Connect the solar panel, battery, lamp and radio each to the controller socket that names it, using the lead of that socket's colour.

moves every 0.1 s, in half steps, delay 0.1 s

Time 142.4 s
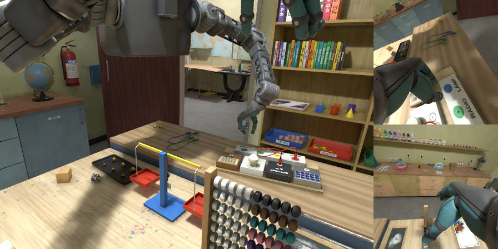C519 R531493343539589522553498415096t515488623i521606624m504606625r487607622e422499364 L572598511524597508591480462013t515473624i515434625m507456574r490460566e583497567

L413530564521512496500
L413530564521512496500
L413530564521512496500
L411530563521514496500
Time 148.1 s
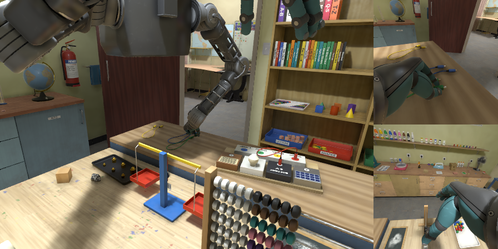C519 R531493343539589522553498415096t515488623i521606624m504606625r487607622e422499364 L516622564539583539572499431001t516464624i517441626m507455562r490457556e565527565

L544424440466494521500t502488496i501512496m500500501
L552438429460492527500t502486495i502513495
L557448422457490530500t502485495i502515494
L562454418454490532500t502484494i502517494
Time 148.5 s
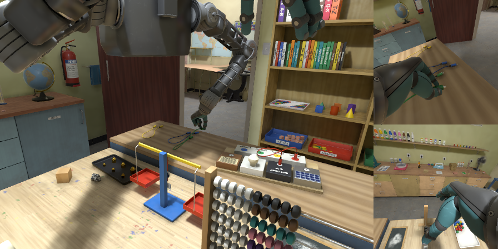C519 R531493343539589522553498415096t515488623i521606624m504606625r487607622e422499364 L524608551523596519576495435000t517463624i516441626m507455563r490457556e574507572

L561460416452492533500t502482493i502518493
L559474417452492533500
L555490419452490533500t502483494
L554512419452490533500
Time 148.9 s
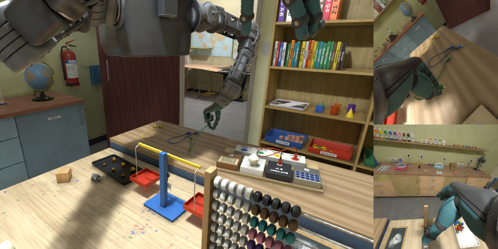C519 R531493343539589522553498415096t515488623i521606624m504606625r487607622e422499364 L535601533500599488581493442000t517463624i516441626m507455563r490457556e578488577

L552526420452490533500
L550536421449490532500
L547538425449490532500
L545538433452490533500
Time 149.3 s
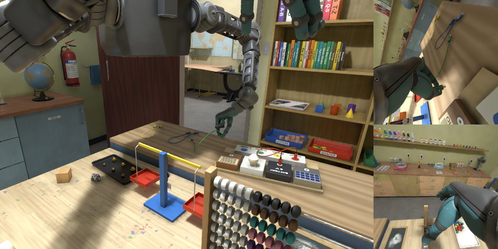C519 R531493343539589522553498415096t515488623i521606624m504606625r487607622e422499364 L545605516481587455587494450000t517463624i516441626m507455563r490457556e579488576

L543534438452490533500
L536530451454490530500
L529528463461492524500e495560471
L518522478474494515500
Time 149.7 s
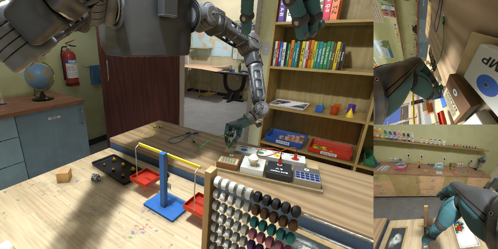C519 R531493343539589522553498415096t515488623i521606624m504606625r487607622e422499364 L552611504468563430591499457000t517463624i516441626m507455563r490457556e579501571

L511516486486496507500
L503508496495498503500t502485495i503516495m500500499
Lt501491497i502511497
Lt501492497i502509497
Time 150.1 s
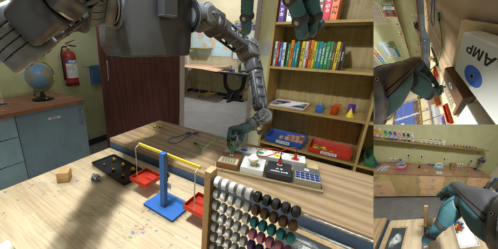C519 R531493343539589522553498415096t515488623i521606624m504606625r487607622e422499364 L554614501466554423591500460000t517463624i516441626m507455563r490457556e578507567

Li501509497m500500501
hold
hold
hold
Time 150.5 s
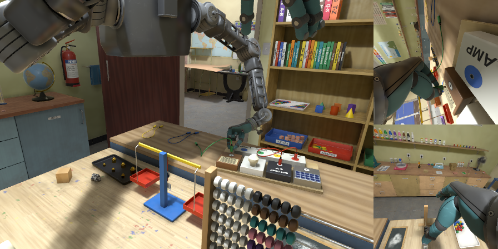C519 R531493343539589522553498415096t515488623i521606624m504606625r487607622e422499364 L554614501466554423591500460001t517464624i516441626m507455563r490457556e578507567

hold
hold
hold
hold
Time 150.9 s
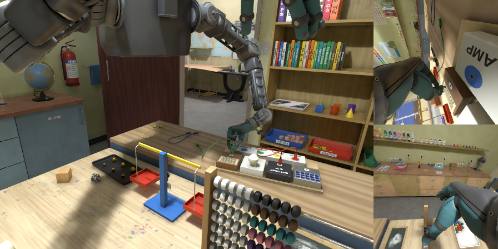C519 R531493343539589522553498415096t515488623i521606624m504606625r487607622e422499364 L554614501466555423591500460001t517464624i516441626m507455563r490457556e578507567

hold
hold
hold
hold
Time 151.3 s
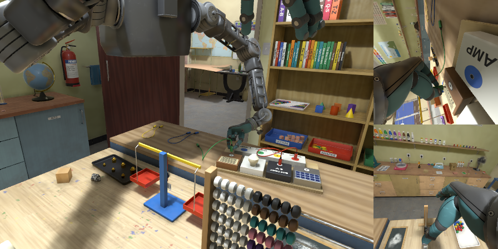C519 R531493343539589522553498415096t515488623i521606624m504606625r487607622e422499364 L554614501466555423591500460001t517464624i516441626m507455563r490457556e578507567

hold
hold
hold
hold
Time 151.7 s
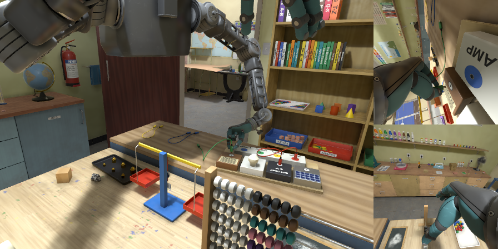C519 R531493343539589522553498415096t515488623i521606624m504606625r487607622e422499364 L554614501466555423591500460001t517464624i516441626m507455563r490457556e578507567

hold
hold
hold
hold
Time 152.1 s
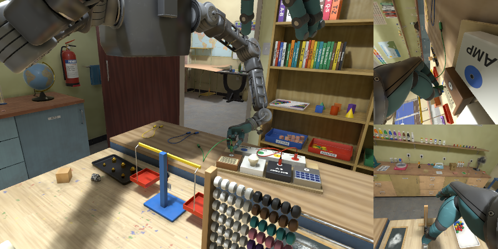C519 R531493343539589522553498415096t515488623i521606624m504606625r487607622e422499364 L554614501466555423591500460001t517464624i516441626m507455563r490457556e578507567

hold
L502504499502500499500
L504510500506500499500
L504512498
L502510499
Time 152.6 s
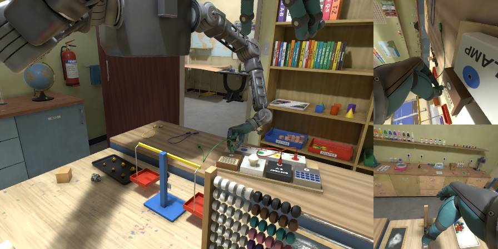C519 R531493343539589522553498415096t515488623i521606624m504606625r487607622e422499364 L554615501466557425591500460001t517464624i516441626m507455563r490457556e578508567

L500506500502500499500
hold
L500500500
hold
hold
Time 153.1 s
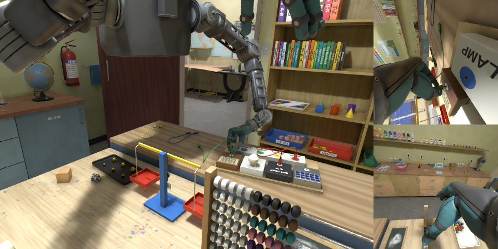C519 R531493343539589522553498415096t515488623i521606624m504606625r487607622e422499364 L555616501467557425591501460001t517464624i516441626m507455563r490457556e578508566

hold
L500502500497500499500
L500504500
L498508501
L498508501
L498508501
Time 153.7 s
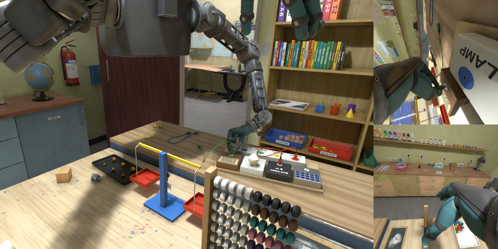C519 R531493343539589522553498415096t515488623i521606624m504606625r487607622e422499364 L554617501467557425591500460001t516464624i516441626m507455563r490457556e578509566

L500508500i502510497
L500508500t503489497i502512496
Lt503487496i502513495
Lt504486496i502515495
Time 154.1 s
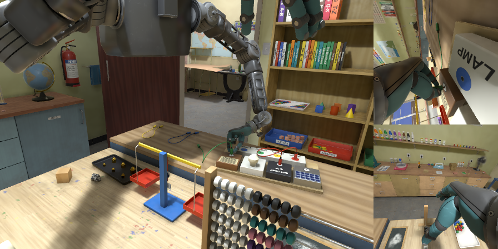C519 R531493343539589522553498415096t515488623i521606624m504606625r487607622e422499364 L554618501467556424591500460000t515464624i516441626m507455563r490457556e577510566

Lt505484495i503517494
Lt505483494i503518493m500500499
hold
L499504498
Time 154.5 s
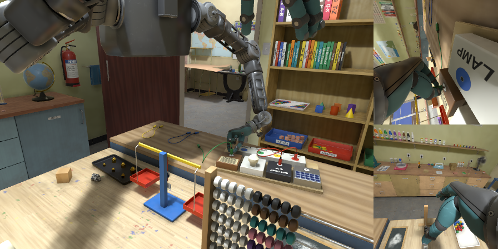C519 R531493343539589522553498415096t515488623i521606624m504606625r487607622e422499364 L554618501467556424591500460000t515463624i516441626m507455563r490457556e577510566

L499506498
L498508496
hold
hold
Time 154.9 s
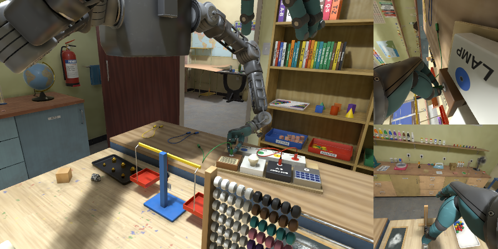C519 R531493343539589522553498415096t515488623i521606624m504606625r487607622e422499364 L554618501467556424591500460000t515463624i516442626m507455562r490457556e577510566

hold
Lt503491497i502509497
L500504500t501500500i500501500
Lt500502500i500498500
Lt500504500i499496500
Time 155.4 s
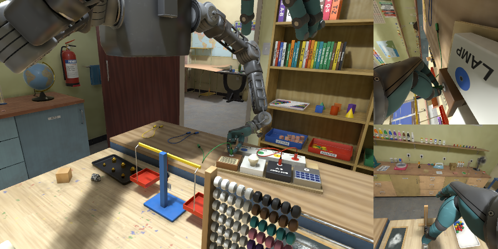C519 R531493343539589522553498415096t515488623i521606624m504606625r487607622e422499364 L554618501467557424591500460001t515463624i516441626m507455562r490457556e577510566

Lt500507500i499493499m500500502r500501502
Lt500508500m500503504r500501505
Lt500505500i500497499m500500506r500501505
Lm500502506r500501506
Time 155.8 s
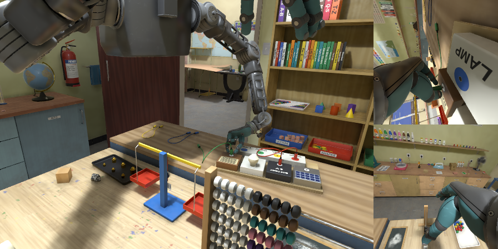C519 R531493343539589522553498415096t515488623i521606624m504606625r487607622e422499364 L554619501467557425591500460010t515470624i515434625m507456564r490458558e577511565

L499496498i500501500m499500507r500501505
L499492498502500499500r500501504
L497482499504500498500
L496470497507500496500i500501500m500499502
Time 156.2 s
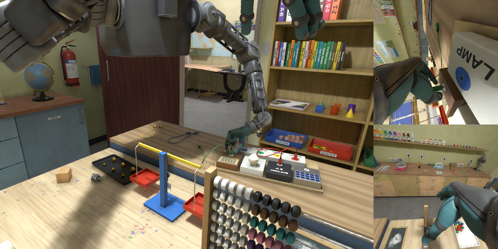C519 R531493343539589522553498415096t515488623i521606624m504606625r487607622e422499364 L554618501467557425591500460012t515472624i515434625m506457572r490459565e578510566

L496468496508500498500r500500501
L495472494508500498500
L493484495
L496492497
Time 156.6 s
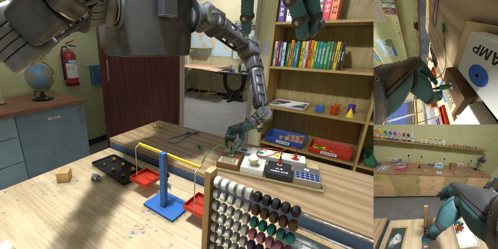C519 R531493343539589522553498415096t515488623i521606624m504606625r487607622e422499364 L553613500468561428591500460012t515472624i515434625m506456574r490460566e579505568

hold
hold
L499500498t500496500i500504500
hold
Lt500496500i500505500
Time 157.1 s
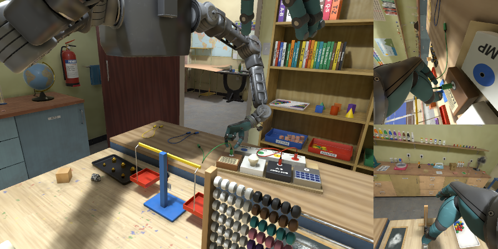C519 R531493343539589522553498415096t515488623i521606624m504606625r487607622e422499364 L553612500468562428592500460011t515472624i515435625m506456574r490459566e579504568

L499500498t500496500i500505500
Lt500496500i500505500
Lt500496500i500505500
Lt500496500i501505500
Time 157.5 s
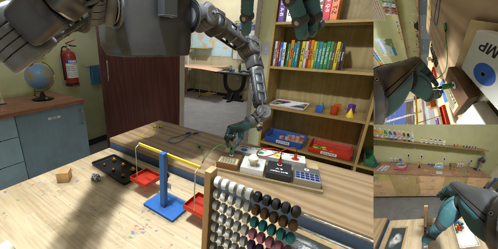C519 R531493343539589522553498415096t515488623i521606624m504606625r487607622e422499364 L553612499468562428591500460003t515466624i516441626m506456574r490459566e579504568

Lt500496500i501505500
Lt500496500i501505500
Lt500501500i501506499
Lt500498500i500504499
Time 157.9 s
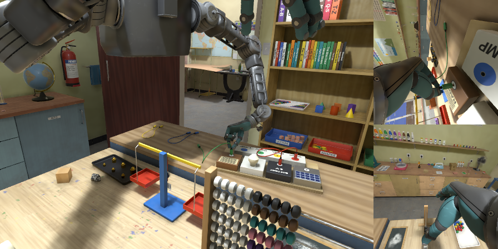C519 R531493343539589522553498415096t515488623i521606624m504606625r487607622e422499364 L553612499468562428591500460000t515463625i516445626m506456574r490459566e579504568

L501502502t501492498i501508497m500500499r500500499
L503502501t501492498m500500497r500500497
L505502502i501507498
L506504504t501492498i501508498m500500497r500500497
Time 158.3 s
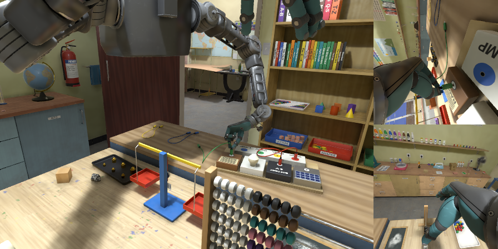C519 R531493343539589522553498415096t515488623i521606624m504606625r487607622e422499364 L553612500468562428591500460000t515463625i516447626m506456573r490459565e579504568

L506506504t501491497i501510497m500500497r500500497
L504510503502500499500t502489497i502511496m500500497
L501512502t502488496i502512495m500500497r500500497
L499516503t503487496i503514495m500500497
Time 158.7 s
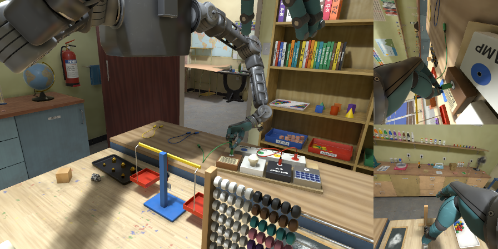C519 R531493343539589522553498415096t515488623i521606624m504606625r487607622e422499364 L554612500468562428591500460000t513462625i516447626m506456569r490459561e579504568

L497516504m500500497r500499497
L497518504m500500497r500499497
L499516503m500500497
L501516502
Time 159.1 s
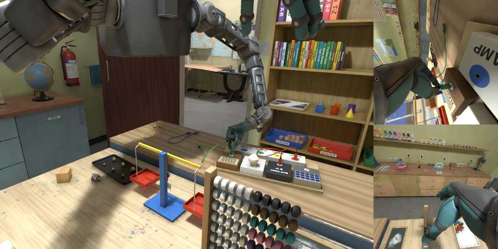C519 R531493343539589522553498415096t515488623i521606624m504606625r487607622e422499364 L553613500468562428591501459000t512460624i518446627m506456565r490459558e579506567

L501512502m500499498r500499499
hold
hold
L503514501
L504516500
